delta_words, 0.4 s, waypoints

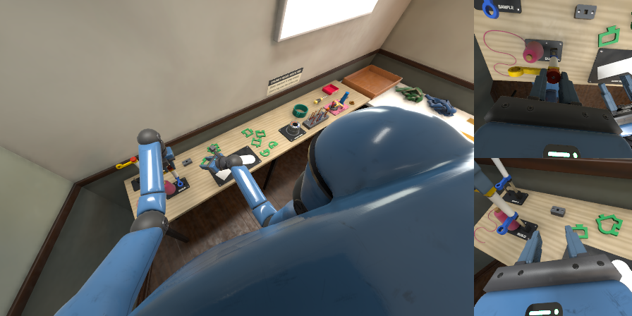R -176 737 465, -74 57 36, 44 0 90, 47. L -336 682 402, 0 100 1, 89 0 45, 26. Base. Camera 895, 0 83 56, 100 0 0

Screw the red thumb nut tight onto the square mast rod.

R right 0 L near 1 tipaway 0 open 11 B500500500
